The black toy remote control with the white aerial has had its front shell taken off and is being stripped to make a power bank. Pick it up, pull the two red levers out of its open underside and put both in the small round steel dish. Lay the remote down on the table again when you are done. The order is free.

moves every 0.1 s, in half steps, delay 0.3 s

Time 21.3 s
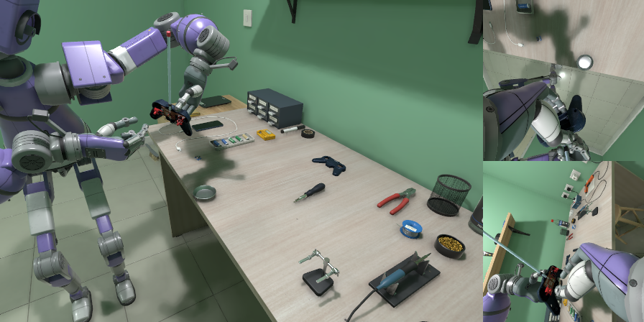C528 R438563412544482588586538465008t515531624i515563625m506544575r490540566e329593360 L458564430461536415525415453037t515482624i521436624m505424625r487424622e439520518

R517494537499502496500
R516494532498502498500
R514496528
R509496519
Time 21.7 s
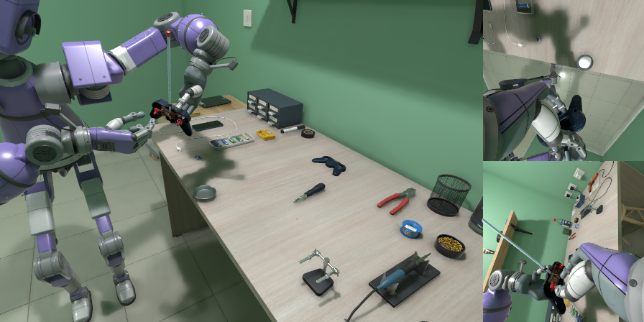C528 R442562420544482588586535464008t515531624i515563625m506544575r490540566e335594365 L458564430460536415525415453037t515482624i521436624m505424625r487424622e439520518

R506496513
R505498509
R503498506
hold
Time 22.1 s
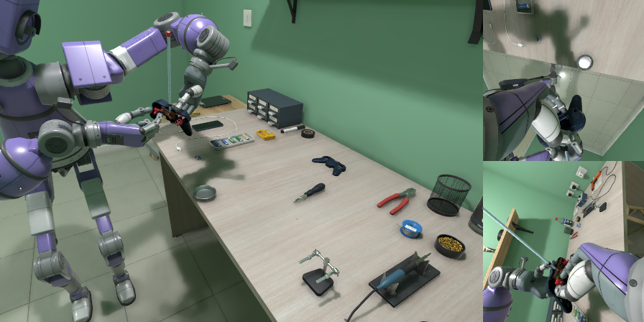C528 R444561424544483588586535463008t515531624i515563625m506544575r490540566e338595367 L458564430460536415525415453037t515482624i521436624m505424625r487424622e439520518

R500500500
Rt500503500i500497500
Rt500505500i501495500
Ri501495500
Rt500504500i501494500
